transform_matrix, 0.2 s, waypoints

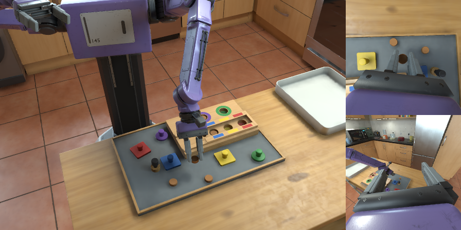R 435 -124 480, 74 66 -15, 67 -72 18, 94. L 672 263 80, 54 3 -84, 5 -100 0, 27. Camera 1353 145 901, -74 6 -67, 12 99 -4
right matrix: -0.013 0.673 0.739 0.435 0.237 -0.716 0.656 -0.124 0.972 0.184 -0.150 0.480; gripper: 0.094
left matrix: 0.838 0.050 0.543 0.672 0.043 -0.999 0.026 0.263 0.544 0.002 -0.839 0.080; gripper: 0.027

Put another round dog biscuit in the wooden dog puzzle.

right matrix: -0.013 0.673 0.740 0.435 0.237 -0.717 0.656 -0.124 0.971 0.184 -0.150 0.480
left matrix: 0.827 0.201 0.525 0.527 0.170 -0.980 0.107 0.357 0.536 0.001 -0.844 0.103; gripper: 0.024
